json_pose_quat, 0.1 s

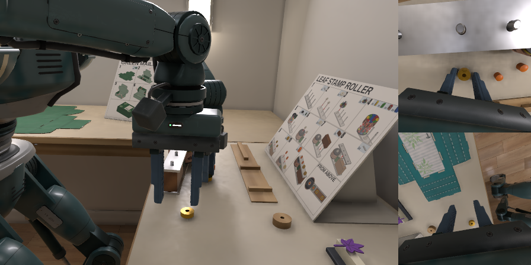R 400 -311 130, 0 0 -100, -99 11 0, 40. L 469 2 19, 0 -1 -100, 40 92 -1, 35. Base. Camera 410 -676 328, 5 96 -28, 100 -4 3
{"right": {"position": [0.400, -0.311, 0.130], "rotation": [0.003, 0.668, -0.744, 0.000], "gripper": 0.040}, "left": {"position": [0.469, 0.002, 0.019], "rotation": [0.003, 0.204, 0.979, -0.005], "gripper": 0.035}, "base": [0.000, 0.000, 0.000]}

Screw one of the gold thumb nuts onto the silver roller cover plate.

{"left": {"position": [0.469, 0.002, 0.016], "rotation": [0.006, 0.204, 0.979, -0.002]}}
